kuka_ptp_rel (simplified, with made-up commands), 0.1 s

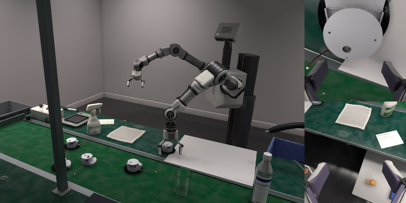R joints 125 -4 63 58 -64 -106, 714 -48 219, 11 74 -66, 99 -15 0, 96. L joints 131 43 88 -63 -44 -76, 525 589 18, 0 25 -97, -100 -1 0, 96. Torso joints 518. Camera 715 1667 672, -7 -95 -31, -100 7 3

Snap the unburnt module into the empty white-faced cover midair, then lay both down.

L: PTP_REL {A1 2.57, A2 1.42, A3 -2.48, A4 4.90, A5 -3.73, A6 -6.25}
